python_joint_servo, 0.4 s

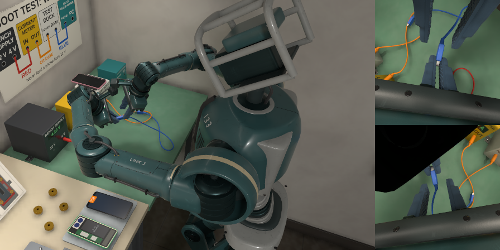R joints 69 46 -70 120 55 -93 22, 474 -167 170, 43 -1 -90, 64 -70 32, 33. L joints 82 -1 -93 51 -59 65 79, 506 -146 138, -22 -58 -78, -63 69 -34, 8. Torso joints 405. Base. Camera -5 700 970, 20 -73 -65, -94 -33 8
right.servo_j([1.202, 0.794, -1.222, 2.091, 0.959, -1.615, 0.385])
right.gripper.move(0.033)
left.servo_j([1.437, -0.024, -1.619, 0.897, -1.033, 1.128, 1.384])
left.gripper.move(0.008)
torso.move(0.405)
base.move(0.000, 0.000, 0.000)

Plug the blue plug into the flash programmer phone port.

right.servo_j([1.246, 0.869, -1.037, 1.827, 1.374, -1.601, 0.177])
left.servo_j([1.294, 0.077, -1.510, 1.061, -1.070, 0.787, 1.192])
left.gripper.move(0.000)
